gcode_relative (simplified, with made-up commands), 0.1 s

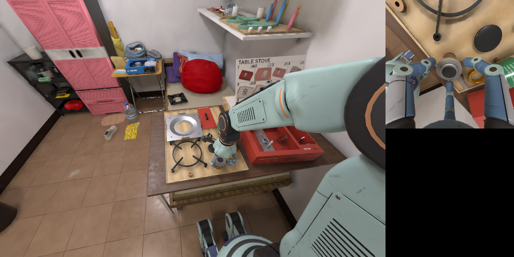R 318 6 66, -1 0 -100, 44 -90 -1, 62, tips 0 -39 147, 33 19 147, -33 19 147. Base. Camera 58 194 610, 65 -14 -74, -21 -98 0

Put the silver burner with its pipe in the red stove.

G91 G1 X-0.4 Y0.1 Z-0.7 A0.0 B0.0 C0.0 S62.9
